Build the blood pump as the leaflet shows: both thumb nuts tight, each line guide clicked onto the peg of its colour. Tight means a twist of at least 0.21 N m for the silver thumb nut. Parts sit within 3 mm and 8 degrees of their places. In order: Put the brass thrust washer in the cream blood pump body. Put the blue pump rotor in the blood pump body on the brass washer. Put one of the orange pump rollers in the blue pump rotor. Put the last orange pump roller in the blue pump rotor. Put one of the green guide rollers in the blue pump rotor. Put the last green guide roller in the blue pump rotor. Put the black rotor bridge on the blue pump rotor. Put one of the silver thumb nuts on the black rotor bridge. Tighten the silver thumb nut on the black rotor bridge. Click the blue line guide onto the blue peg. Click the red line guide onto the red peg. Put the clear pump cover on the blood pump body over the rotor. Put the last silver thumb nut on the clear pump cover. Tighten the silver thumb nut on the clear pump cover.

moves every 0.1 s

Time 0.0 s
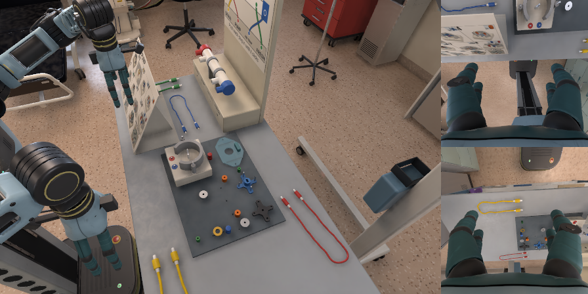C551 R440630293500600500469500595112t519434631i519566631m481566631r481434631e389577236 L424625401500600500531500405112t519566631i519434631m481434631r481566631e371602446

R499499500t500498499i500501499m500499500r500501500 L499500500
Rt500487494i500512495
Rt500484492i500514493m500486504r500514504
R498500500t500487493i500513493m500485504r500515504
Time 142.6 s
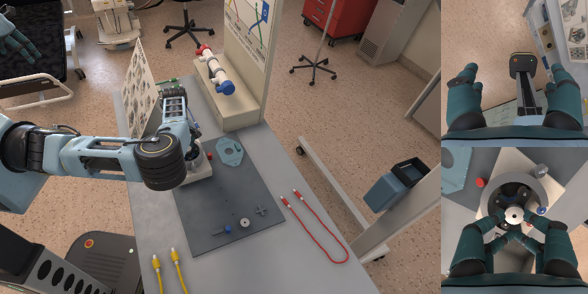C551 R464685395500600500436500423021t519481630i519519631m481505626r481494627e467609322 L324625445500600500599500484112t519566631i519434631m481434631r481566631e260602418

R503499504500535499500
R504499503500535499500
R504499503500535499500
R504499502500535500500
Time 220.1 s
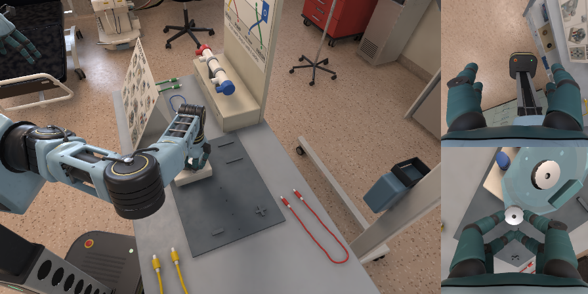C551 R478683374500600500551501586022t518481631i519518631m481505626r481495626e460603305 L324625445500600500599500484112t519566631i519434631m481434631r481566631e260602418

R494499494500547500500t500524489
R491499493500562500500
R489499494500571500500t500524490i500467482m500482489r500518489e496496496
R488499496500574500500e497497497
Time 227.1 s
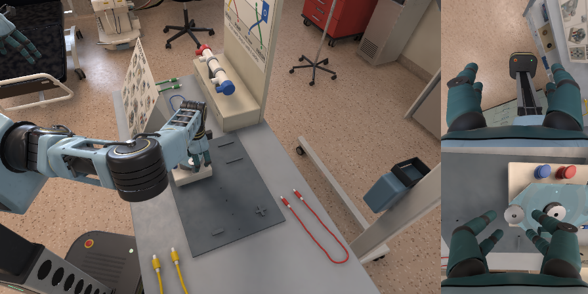C551 R478683379499600500460500592056t519464631i519536632m481530631r481470631e461598310 L324625445500600500599500484112t519566631i519434631m481434631r481566631e260602418

Rm500508501r500492501
hold
R499495499m500502500r500498500
R499488499r500499500
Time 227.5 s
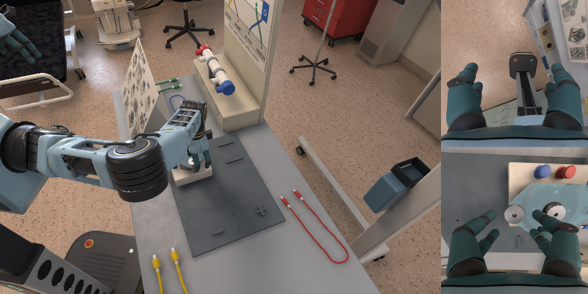C551 R478683379499600500460499592056t519464631i519536631m481535631r481465631e461598310 L324625445500600500599500484112t519566631i519434631m481434631r481566631e260602418

R498479499m500501500
R498471499e496499493
R499462499
R499455499
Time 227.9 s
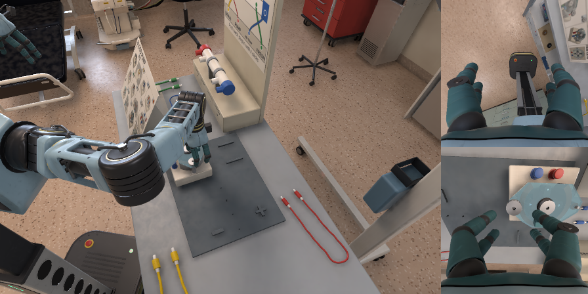C551 R478673379499600500460499592056t519464631i519536631m481536631r481464631e459597308 L324625445500600500599500484112t519566631i519434631m481434631r481566631e260602418

R499453499
R499454499
R499458499
R499464499
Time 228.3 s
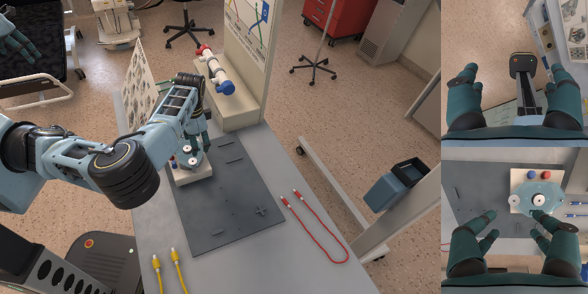C551 R478659379500600500460499592056t519464631i519536631m481536631r481464631e457595305 L324625445500600500599500484112t519566631i519434631m481434631r481566631e260602418

R499471499
R499478499
R499485499
hold
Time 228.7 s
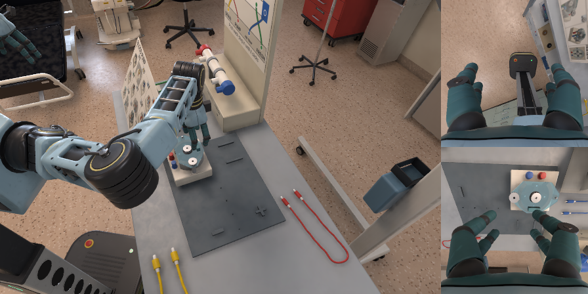C551 R478653378499600500460499592056t519464631i519536631m481536631r481464631e456594305 L324625445500600500599500484112t519566631i519434631m481434631r481566631e260602418

hold
hold
hold
hold
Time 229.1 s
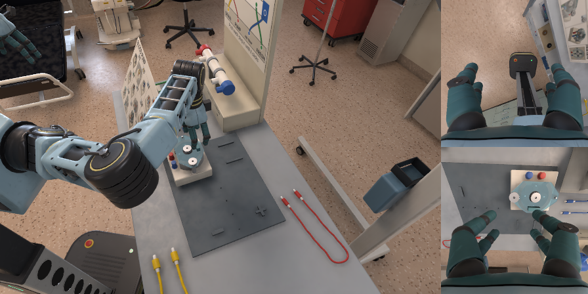C551 R478652378499600500460500592056t519464631i519536631m481536631r481464631e456594305 L324625445500600500599500484112t519566631i519434631m481434631r481566631e260602418

hold
hold
hold
hold
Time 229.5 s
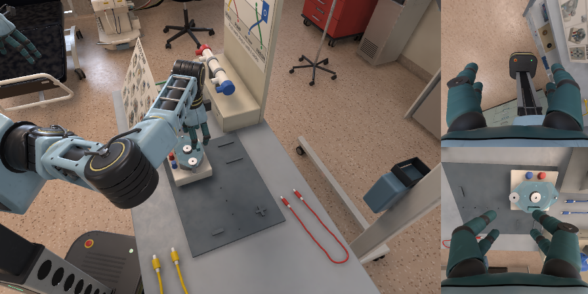C551 R478652378499600500460500592056t519464631i519536631m481536631r481464631e456594305 L324625445500600500599500484112t519566631i519434631m481434631r481566631e260602418

done
